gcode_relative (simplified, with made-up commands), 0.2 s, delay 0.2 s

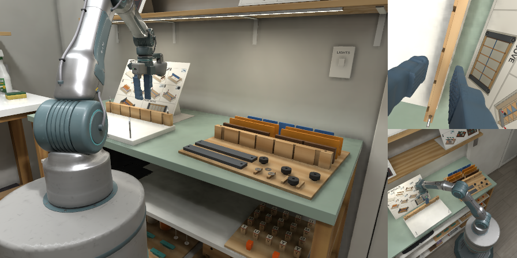R 612 144 126, 0 0 -100, 97 -26 0, 34. Base. Camera -437 -474 359, 89 34 -30, 35 -93 1

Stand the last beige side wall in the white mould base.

G91 G1 X-12.8 Y-49.9 Z-0.3 A-0.2 B0.0 C-1.0 S31.5
